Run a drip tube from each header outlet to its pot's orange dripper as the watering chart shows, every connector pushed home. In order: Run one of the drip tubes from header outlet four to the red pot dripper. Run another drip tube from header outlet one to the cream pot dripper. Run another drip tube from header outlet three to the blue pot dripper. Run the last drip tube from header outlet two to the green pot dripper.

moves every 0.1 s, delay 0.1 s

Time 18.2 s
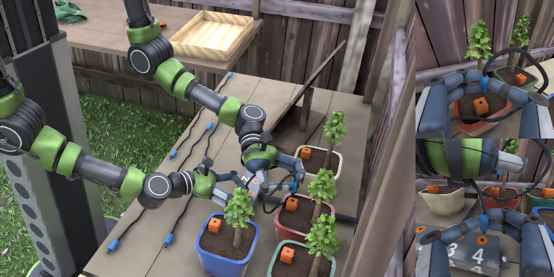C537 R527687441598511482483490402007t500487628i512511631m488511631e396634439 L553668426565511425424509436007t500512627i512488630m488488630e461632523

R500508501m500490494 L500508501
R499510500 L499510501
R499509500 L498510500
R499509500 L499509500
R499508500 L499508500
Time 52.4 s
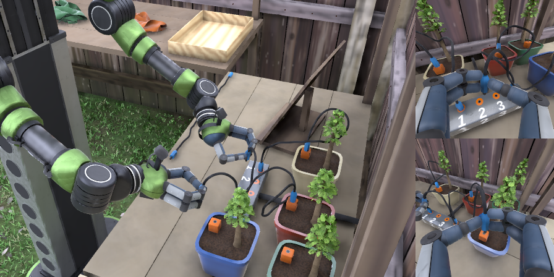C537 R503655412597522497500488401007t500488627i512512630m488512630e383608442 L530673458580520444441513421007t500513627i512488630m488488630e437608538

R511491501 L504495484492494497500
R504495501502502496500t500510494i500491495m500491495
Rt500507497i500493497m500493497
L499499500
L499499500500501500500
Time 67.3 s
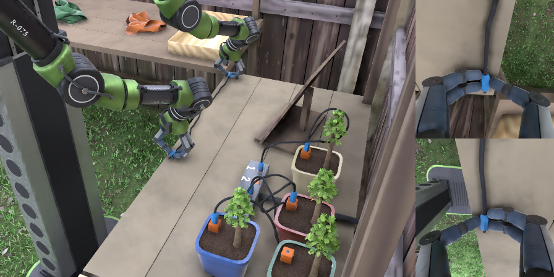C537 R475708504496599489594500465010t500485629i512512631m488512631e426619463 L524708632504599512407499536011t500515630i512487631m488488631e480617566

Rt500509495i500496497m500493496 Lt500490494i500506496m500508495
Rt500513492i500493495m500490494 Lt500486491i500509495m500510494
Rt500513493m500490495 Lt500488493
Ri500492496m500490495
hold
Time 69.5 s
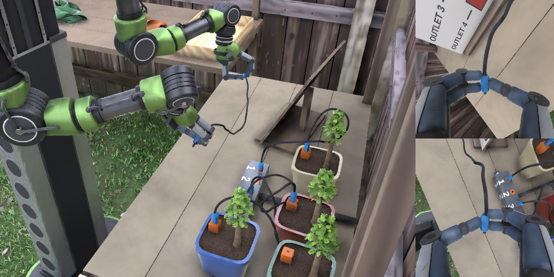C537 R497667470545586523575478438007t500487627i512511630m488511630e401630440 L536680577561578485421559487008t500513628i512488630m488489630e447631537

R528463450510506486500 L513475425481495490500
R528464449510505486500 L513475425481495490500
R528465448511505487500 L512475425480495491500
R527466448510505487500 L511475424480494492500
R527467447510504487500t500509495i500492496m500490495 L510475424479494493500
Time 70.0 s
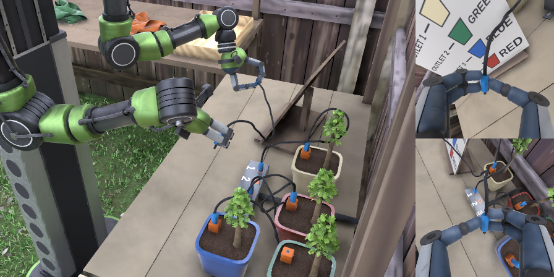C537 R512648446565569532563474427007t500487627i512511630m488511630e407628434 L543668540574560470433563461008t500513628i512488630m488489630e433630530

R527468446511504486500t500508496i500493497m500492496 L508475424479494493500
R528468444511504486500t500509495i500492496m500491495 L506474424478494494500
R528469443512504487500t500508496i500493497m500492496 L504473424477493494500
R527469441512503487500t500509495i500492496m500491495 L501471425476492494500
R527469440512503487500t500510494i500491495m500490494 L497470425475492495500
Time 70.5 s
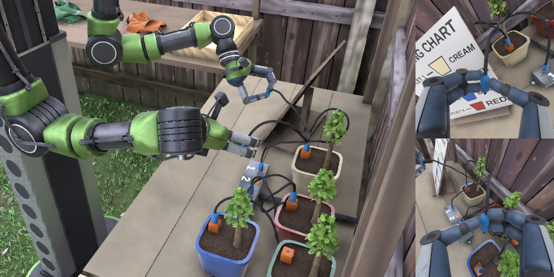C537 R524635424578550538554476420007t500487627i512512630m488511631e415625425 L547657510582544463443554438008t500513628i512488630m488489630e425629532

R526469437513502487500t500511494m500489494 L492468426474491495500
R525469436514502488500t500510495i500492496m500490495 L487467428473489495500
R523470435515501488500t500511494i500491495m500489494 L481466432472488495500
R521472437514501489500 L476465439472488495500
R515478449511501491500 L476471454477490496500
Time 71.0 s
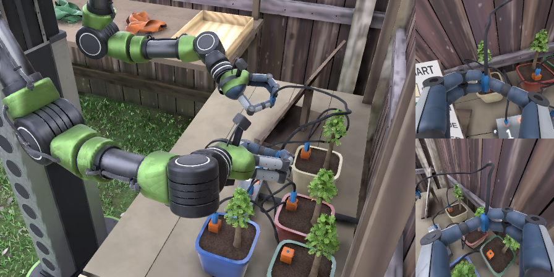C537 R537620393587523544548485414007t500487627i512512630m488511631e431612404 L543641475591521465460526412008t500513628i512488630m488489630e420627546

R510484464508500494500 L480479469483493497500
R504491482 L487488484490496498500t500490495i500510494m500511494
R501495493t500508496i500493497m500492496 Lt500494498i500507496m500508496
R499498500500501500500t500507496
L499499500
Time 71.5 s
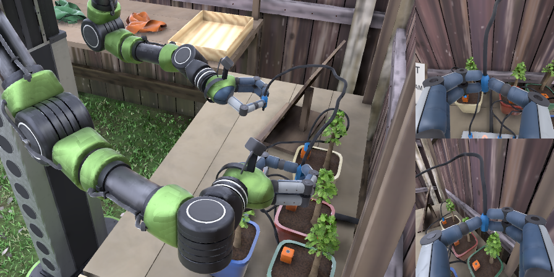C537 R541615380588513546548490413007t500487627i512512630m488512631e435605397 L537634464595512470469509405008t500513628i512488630m488489630e422626552

hold
hold
hold
hold
R500499502 L499500502
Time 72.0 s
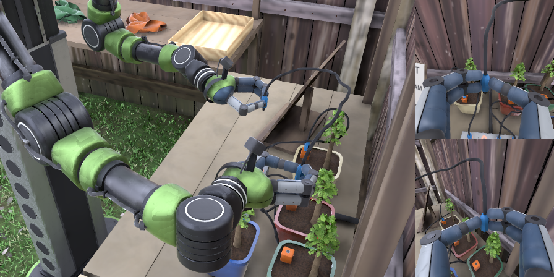C537 R541615380588513546547490412007t500487628i512512630m488512631e435606397 L537634464595512470469509405008t500514629i512488630m488489630e422627552

hold
R500499502
hold
hold
hold
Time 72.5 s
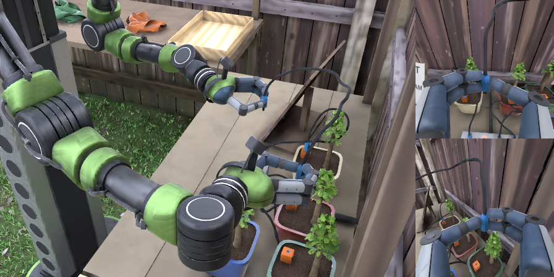C537 R541615381588513546547490412007t500487628i512512630m488512631e435605397 L537634464595512470469509405008t500514629i512488630m488489630e422626552

hold
hold
L499500501t500492496i500506497m500507496
R499503501e501503499 L499503501e501504499
R499508501e501508499 L499508501e501510499
R499514501e501515499 L499514501e501516499
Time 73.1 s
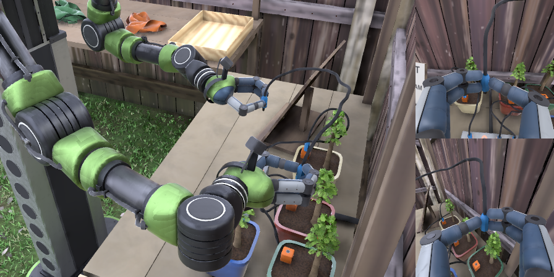C537 R541616381588513546547490412007t500487628i512512630m488512631e435607397 L537634464595512470469509405008t500514629i512488630m488489630e422628552

R499520501e501520499 L500520501e501521499
R499525501e501522499 L500526501e501524499
R499529501e501523499 L500530501e501525499
R499528501e501523499 L499528501e501525499
R499526501e501523499 L499525501e501525499
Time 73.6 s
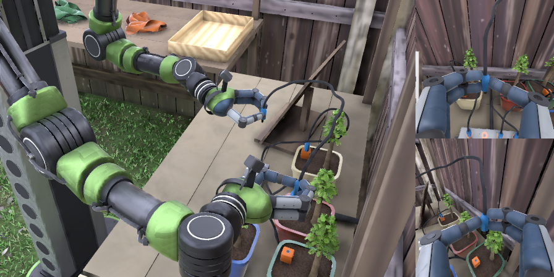C537 R541625381588513546547490412007t500487628i512512630m488512631e435614397 L537644464595512470469509405008t500514629i512488630m488489630e422635552

R499524501e501523499 L499524501e501525499
R499524501e501523499 L499524501e501525499
R499523501e501523499 L499524501e501525499
R499522501e501523499 L499523501e501525499
R499522501e501523499 L499524501e501525499
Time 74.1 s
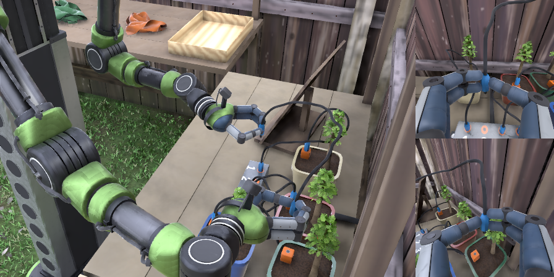C537 R541638381588513546547490412007t500487628i512512630m488512631e435627397 L537656464595512470469509405008t500514629i512488630m488489630e421648552

R499522501e501523499 L499523501e501525499
R499524501e501523499 L499524500e501525499
R499523501e501523499 L499523500e501525499
R499523501e501523499 L500523500e501525499
R499523501e501523499 L500523501e501525499
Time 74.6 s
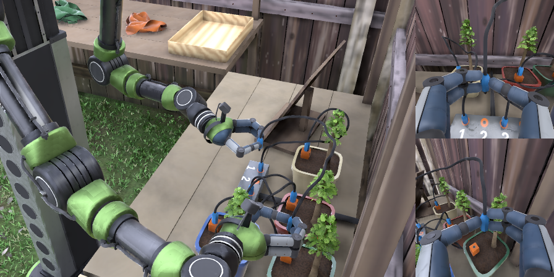C537 R541647381588513546547490412007t500487628i512512630m488512631e435636397 L537666464595512470469509405008t500514629i512488630m488489630e422657552

R499523501e501523499 L500523501e501525499
R499524501e501523499 L499524501e501525499
R499523501e501523499 L499524501e501525499
R499523501e501523499 L499523501e501525499
R499522501e501523499 L499523501e501525499
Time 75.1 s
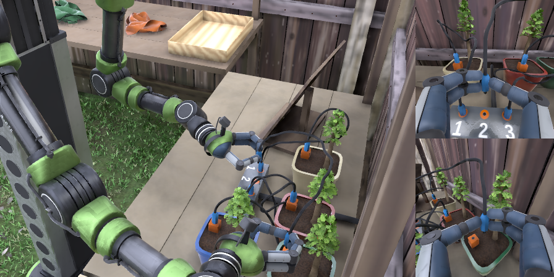C537 R541658381588513546547490412007t500487628i512512630m488512631e435647397 L537677464595512470469509405008t500514629i512488630m488489630e422668552

R499521501e501523499 L499521501t500491495e501525499
R499517501e501523499 L499517501e501525499
R499511501e501517499 L499511501e501519499
hold
hold
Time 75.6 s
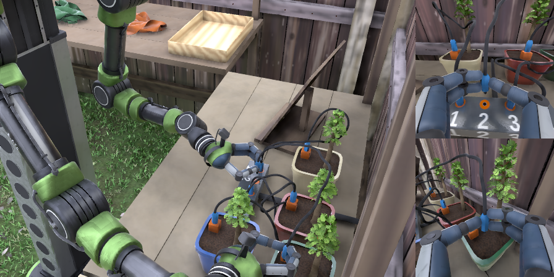C537 R541667381588513546547490412007t500487628i512512631m488512631e435657397 L537686464595512470469509405008t500514629i512488630m488489630e421678552

R499500501
L499501500
hold
hold
R502500508501500499500 L500500501
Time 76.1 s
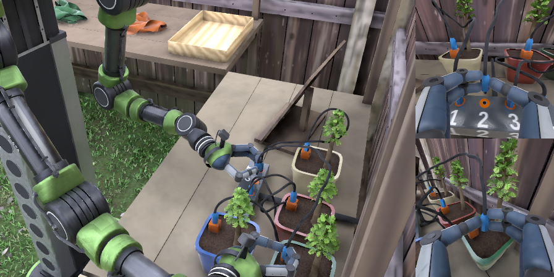C537 R541667381588513546547490412007t500487628i512512631m488512631e435658397 L537686464595512470469509405008t500514629i512488630m488489630e422679552

R505500515501500498500
R507501523
R508501525500500497500
R507502523
R505500517500500498500
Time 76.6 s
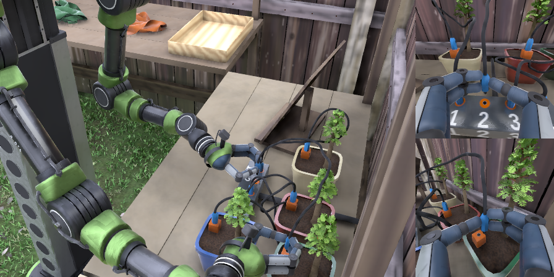C537 R544668388588510546547489412007t500487628i512512631m488512631e435660401 L537686464595512470469509405008t500514629i512488630m488489630e422679552

hold
R500500504
hold
hold
hold
